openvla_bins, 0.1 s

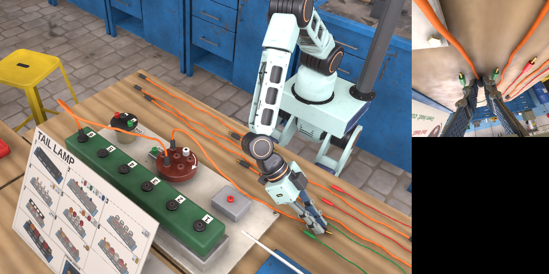R 299 232 1056, 61 75 25, 46 -59 66, 14. Base. Camera 905, 2 -73 -68

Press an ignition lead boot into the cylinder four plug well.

128 128 128 128 128 128 0 128 128 128
